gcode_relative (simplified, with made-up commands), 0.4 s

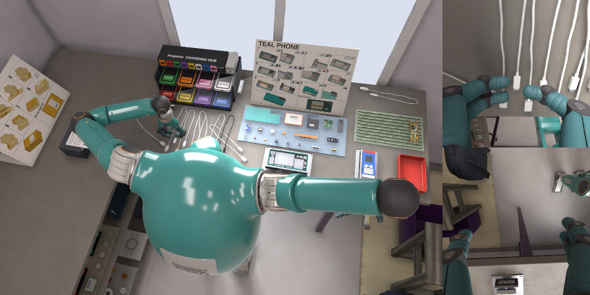R 94 -546 59, 0 1 -100, 0 100 1, 126, tips 0 -75 146, 12 74 147, -12 74 147. L 324 252 34, -3 0 -100, -4 -100 1, 17, tips 0 17 129, 12 -16 131, -12 -17 131. Base. Camera -354 -241 1348, 44 18 -88, 21 -97 -9

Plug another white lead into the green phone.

T2 G91 G1 X-2.6 Y-1.0 Z-27.1 A0.0 B0.0 C-0.6 S16.1
